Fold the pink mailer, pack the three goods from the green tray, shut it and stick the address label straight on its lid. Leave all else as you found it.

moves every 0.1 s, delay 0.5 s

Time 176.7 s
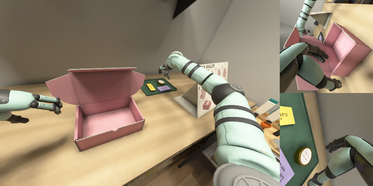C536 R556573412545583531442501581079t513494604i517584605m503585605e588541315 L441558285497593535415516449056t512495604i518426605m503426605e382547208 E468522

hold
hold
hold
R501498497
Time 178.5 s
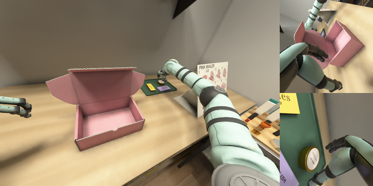C536 R558586419546583532442501582077t513494605i517584606m503585605e581548319 L431556279499595532419519444061t512497604i518424605m503424605e379546194 E468522

Rt500501499i500498500
Rt500500499i500497500m500495500
Rt500497498i500499499m500495500
Rt500501499i500498499m500495499
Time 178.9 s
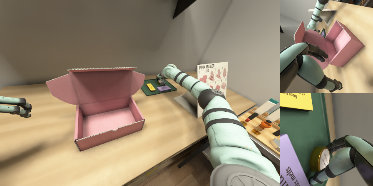C536 R558593419546583532442501581072t513497605i517580606m504582605e581551319 L431556279499595532419519444061t512497604i518424605m503424605e379546194 E468522

Rt500503500i500497500m500495500
Rt500505500i500495500m500495500
Rt500505500i500494500m500495500
Rt500504500m500495500
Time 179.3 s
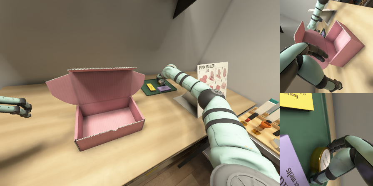C536 R558593419545583532442501581065t513500605i518576606m504577605e581551319 L431556279499595532419519444061t512497604i518424605m503424605e379546194 E468522

Rt500502500i500499500m500499500
Rt500512500i500494500m500497500
Rt501522499i500487499m500495499
Rt501527497i499484498m500492498
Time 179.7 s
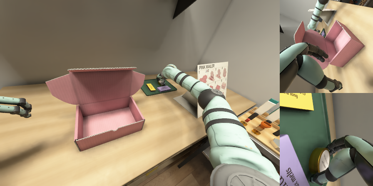C536 R558593419545583532442501582057t513503605i518572605m504571605e581551319 L431556279499595532419519444061t512497604i518424605m503424605e379546194 E468522

R500497499i499484498
R499488498t501526496i499482497m500490498
R499478497i499482498
R499473497
R498473498
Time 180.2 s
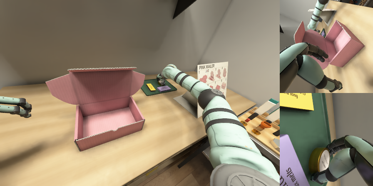C536 R558593419545583532442501582053t513505605i518571605m504570605e581551319 L431556279499595532419519444061t512497604i518424605m503424605e379546194 E468522

R499482498
hold
R500497498
hold
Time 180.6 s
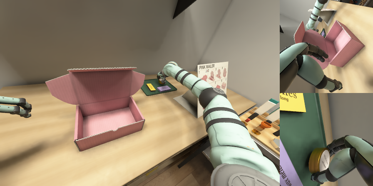C536 R558587419545583532442501582052t513505604i518570605m503569605e581549319 L431556279499595532419519444061t512497604i518424605m503424605e379546194 E468522

R500495497
R497479489
R494462478501498500500
R493466462500495500500e529479482
R493480447500493500500
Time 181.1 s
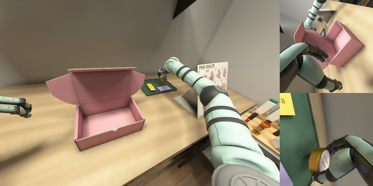C536 R558582419545583532442501582052t513505604i517570605m503569605e581547319 L431556279500595532419519444061t512497604i518424605m503424605e379546194 E468522

R492490440499491500500
R490493439498491500500
R487494440498491501500
R484495441499490501500
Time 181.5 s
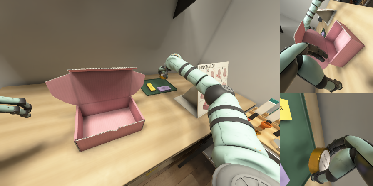C536 R556574414545583533441500581052t513505604i517570605m503569605e585543316 L431556279500595532419519444061t512497604i518424605m503424605e379546193 E468522

R481497442499489500500
R477498442498489500500
R475498443498489500500
R475498444499489500500
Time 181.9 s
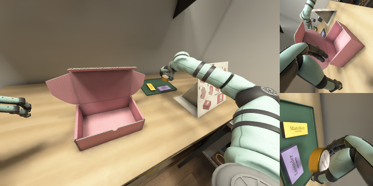C536 R553568391541582539432500573052t513505604i517570605m503569605e602534304 L431556279500595532419519444061t512497604i518424605m503424605e379546194 E468522

R471498449499488501500
R466498455498488501500
R459497466498488500500
R452495476499487500500
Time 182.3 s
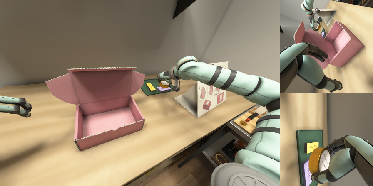C536 R545567365534582545421500561052t513505604i517570605m503569605e611528292 L431556279500595532419519444061t512497604i518424605m503424605e379546194 E468522

R446496477499487500500e466514544
R443498474499487500500e458514545
R445500470500487501500e455514540
R448502467500487501500e452512534
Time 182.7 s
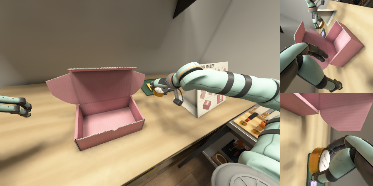C536 R532566344526583550411500547052t513505604i517570605m503569605e612526290 L431556279499595532419519444061t512497604i518424605m503424605e379546194 E468522

R451503466500487501500e450509528
R455506469500487501500
R463517481500491500500
R472527494500495500500
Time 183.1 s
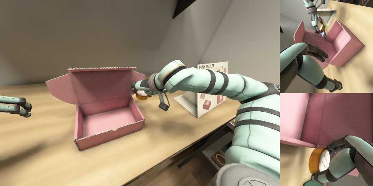C536 R509565333517583553404501529052t513505604i517570605m503569605e597532307 L431556279499595532419519444061t512497604i518424605m503424605e379546194 E468522

R483532503
R492534506
R497531505
R499526504
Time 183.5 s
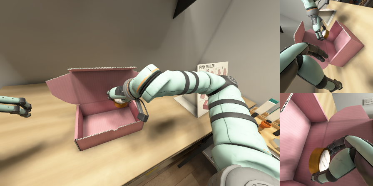C536 R487568319506583555400500510052t513505604i517570605m503569605e576536319 L431556279499595532419519444061t512497604i518424605m503424605e380545194 E468522

R500520502
R501516500
R501508499
R501501499
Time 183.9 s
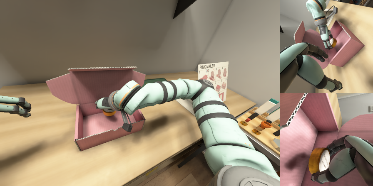C536 R478581318504583555400501505052t513505604i517570605m503569605e567545323 L431556279500595532419519444061t512497604i518424605m503424605e380545194 E468522

hold
hold
hold
hold
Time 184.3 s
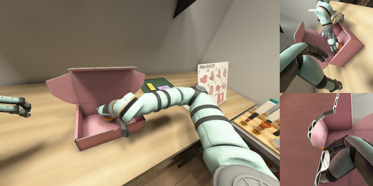C536 R477591319503583555400501505052t513505604i517570605m503569605e567552323 L431556279500595532419519444061t512497604i518424605m503424605e380545194 E468522

R501499500
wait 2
Rt501521498i500486498m501493499
Rt500508500i500495500m500497500
Rt500499500i500501500m500501500
Rt500499500
Rt500499500i500502500m500502500
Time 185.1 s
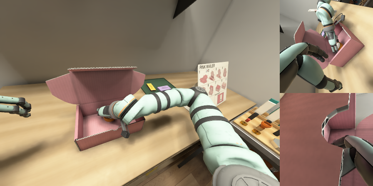C536 R477592320503583555400500505052t513505604i517570605m503569605e567553323 L431556279500595532419519444061t512497604i518424605m503424605e380545194 E468522

Rt500499500i500502500m500502500
Rt500496500i500505500m500506500
Ri500505500m500507500
Rt500499500
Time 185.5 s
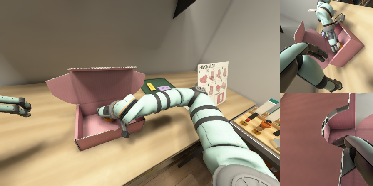C536 R477592320503583555400500505056t512503604i518572605m503570605e567553323 L431556279500595532419519444061t512497604i518424605m503424605e380545194 E468522

hold
R501497499
R502484498
R502469497
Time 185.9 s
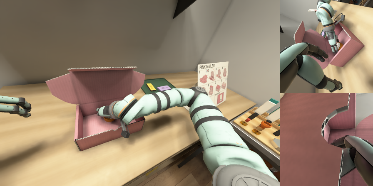C536 R477592320503583555400500505062t512500604i518575605m503574605e567553323 L431556279500595532419519444061t512497604i518424605m503424605e380545194 E468522

R505458494
R510453492
R521459496500502501500
R532467504499505501500
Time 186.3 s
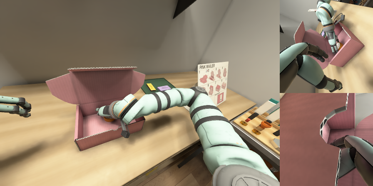C536 R477591320503583555400501505066t512500604i518578605m503578605e567553323 L431556279500595532419519444061t512497604i518424605m503424605e380545194 E468522

R541479517498509501500
R546488528498512501500t500501500
R550493531499513502500
R552495529499513502500
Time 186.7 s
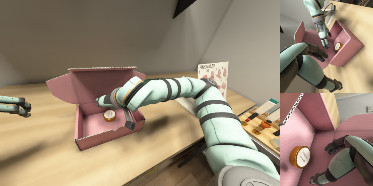C536 R481574318503583556400500505066t512500604i518578605m503578605e569542322 L431556279500595532419519444061t512497604i518424605m503424605e380545194 E468522

R554497525498513501500
R555499522498513501500
R552501520499513501500
R548502520499513501500
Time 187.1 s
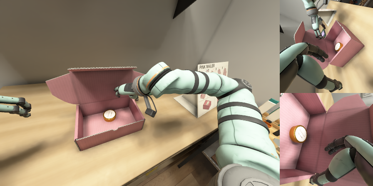C536 R499566327509585553402498519065t512500604i518578605m503578605e587535314 L431556279500595532419519444061t512497604i518424605m503424605e379546194 E468522

R541501529498514501500
R535500539498514501500
R530500546498514501500
R527499550499514501500
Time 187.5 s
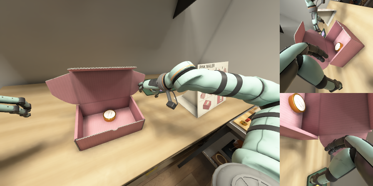C536 R522566338516586548408496538065t512501604i518578605m503578605e608529296 L431556279500595532419519444061t512497604i518424605m503424605e379546194 E468522

R526499551499514501500
R525501550499514501500
R524505550500514501500
R522510550500513501500
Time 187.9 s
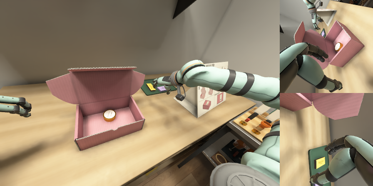C536 R540567353524588541418496557065t512501604i518578605m503578605e613524286 L431556279500595532419519444061t512497604i518424605m503424605e379546194 E468522

R520516549500513501500e479517529
R517519546500512501500
R509512529500507500500
R502504509501503500500
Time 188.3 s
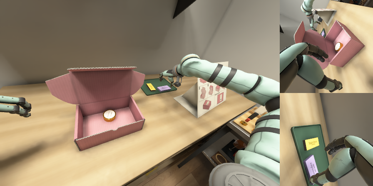C536 R551568376530590533432496573065t512501604i518578605m503578605e610528293 L431556279499595532419519444061t512497604i518424605m503424605e379546194 E468522

hold
hold
hold
hold
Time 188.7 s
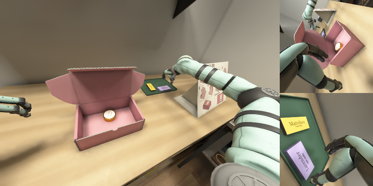C536 R560575396533591525446496584065t512501604i518578605m503578605e602535304 L431556279499595532419519444061t512497604i518424605m503424605e379545194 E468522

R498499500
hold
hold
R499498498
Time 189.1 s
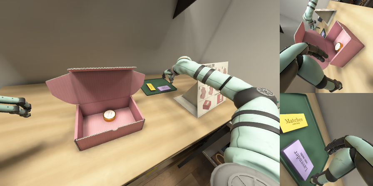C536 R560576397533591526447495585065t512501604i518578605m503578605e601537306 L431556279499595532419519444061t512497604i518424605m503424605e379545194 E468522

hold
hold
R501518502500501500500t500502500m500499500
R502536504500502500500t500508500i500496500m500497500
R502532502t500502500i500498500m500498500
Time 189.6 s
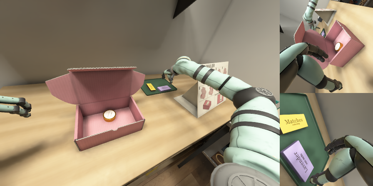C536 R560576398533591526447495585065t512501604i518578605m503578605e600537306 L431556279500595532419519444061t512497604i518424605m503424605e379545194 E468522

R501519500t500507500i500496500m500497500
R499511500t500498500i501500500m500499500
R498508501i500501500
R498506502i500501500m500501500
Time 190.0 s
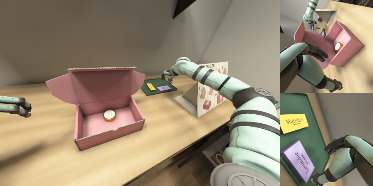C536 R560579398533591525448495585065t512501604i518578605m503578605e600538307 L431556279499595532419519444061t512497604i518424605m503424605e379546194 E468522

R498505503t501497500
R499503502t501496500
Rt501498500
Rt500499500
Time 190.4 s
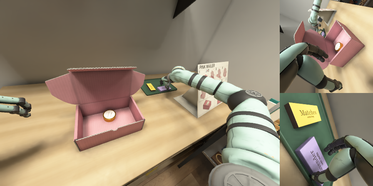C536 R560590399534591525449496586056t513507604i518574605m503575605e599541308 L431556279499595532419519444061t512497604i518424605m503424605e379545194 E468522

Rt500503500i500498500m500497500
Rt500505500i500495500m500495500
hold
Rt500505500i500495500m500495500
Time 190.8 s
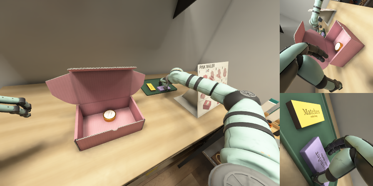C536 R559593401534591525449496586060t513503604i518575605m503576605e598543309 L431556279500595532419519444061t512497604i518424605m503424605e379546194 E468522

Rt500504500i500495500m500495500
Rt500504500i500495500m500495500
Rt499500500i500499500m501500500
Rt500510499i500495499m500498499
Rt501519498i500489499m500495499
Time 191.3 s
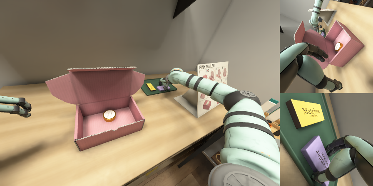C536 R559593401534591525449496586052t513507605i518571605m503571605e598543309 L431556279499595532419519444061t512497604i518424605m503424605e379546194 E468522

Rt502526495i499485497m500492498
R500496498i499485498
R499487498t502526495i499483497m500490498
R498477497t502525495
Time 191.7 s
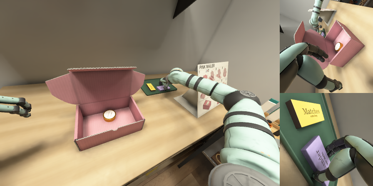C536 R559593401534591525449496586048t513508605i518568605m504569605e598543309 L431556279499595532419519444061t512497604i518424605m503424605e379545194 E468522

R498473497
R498474497
R499483498
hold
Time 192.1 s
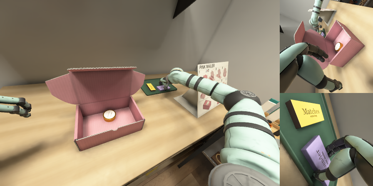C536 R559592401534591525449496586045t513511604i517568605m503568605e598543309 L431556279499595532419519444061t512497604i518424605m503424605e379545194 E468522

hold
hold
R500498498
hold
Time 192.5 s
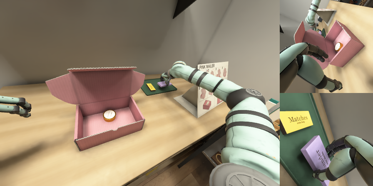C536 R559582400534591525449495586045t513511605i517567605m503568605e598540309 L431556279499595532419519444061t512497604i518424605m503424605e379546194 E468522

R498487493
R494466484
R488460471
R483469457500501500500
R479481449
R477490446499501500500
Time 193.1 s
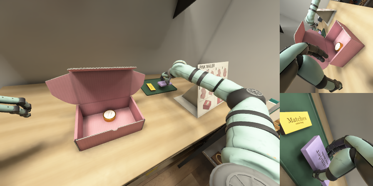C536 R559582400534591525449495586045t513511605i517567605m503568605e598540308 L431556279499595532419519444061t512497604i518424605m503424605e379545194 E468522

R476495445499502500500
R475497445
R474498445499501500500
R473498446
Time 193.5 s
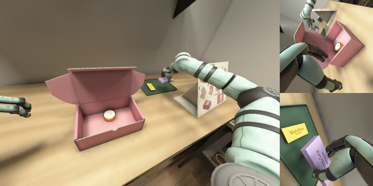C536 R554569388534591525449495586045t513510605i517567605m503568605e603534303 L431556279500595532419519444061t512497604i518424605m503424605e379545194 E468522

R471498449499501500500
R467499453e476503523
R461500458499501500500
R455499463499501500500
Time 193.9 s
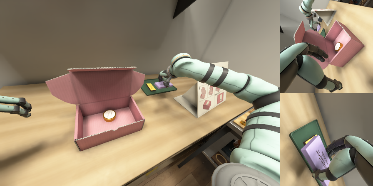C536 R544567365534590525451494587045t513510605i517567605m503568605e607530298 L431556279500595532419519444061t512497604i518424605m503424605e379546194 E468522

R451499467499501499500
R448500470499501499500
R448500471
R450502471
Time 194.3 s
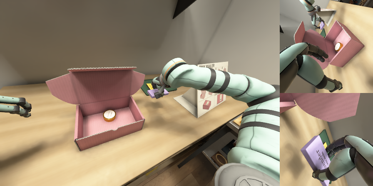C536 R531567343535591525452494587045t513510605i517567605m503568605e602530303 L431556279499595532419519444061t512497604i518424605m503424605e379546194 E468522

R461510473500501501500
R478522476
R491531481
R499534487
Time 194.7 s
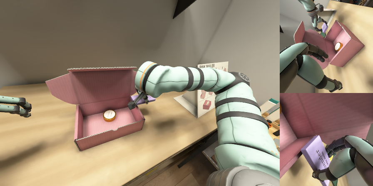C536 R511567328536590523453496588045t513510605i517567605m503568605e578529317 L431556279499595532419519444061t512497604i518424605m503424605e380545194 E468522

R502532492e491523507
R503527494e493525506
R502521496e496520505
R501517498
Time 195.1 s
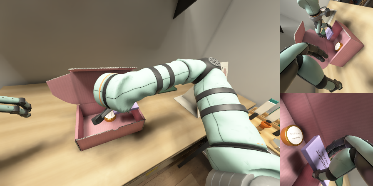C536 R494573316536590523454495589045t513510605i517567605m503568605e555524320 L431556279500595532419519444061t512497604i518424605m503424605e380545194 E468522

R501511499t501526494i500483497
hold
hold
R501499499
